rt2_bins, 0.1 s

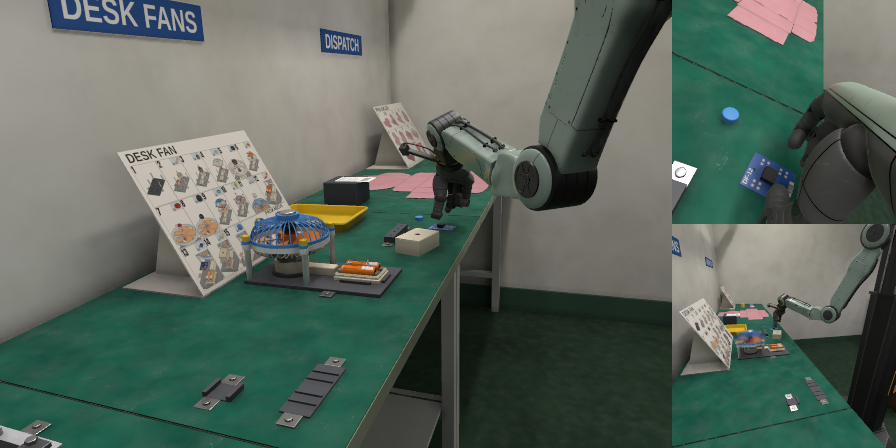R 429 -517 830, 15 -4 -99, -15 -99 1, 28, tips 22 23 128, 22 90 130, 8 52 90, -14 48 80. Base. Camera 180 750 1156, 38 -89 -25, -92 -38 -6

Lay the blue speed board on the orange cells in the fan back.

0 129 128 121 128 128 128 192 128 128 128 128 128 128 128 128 128 128 128 128 128 128 128
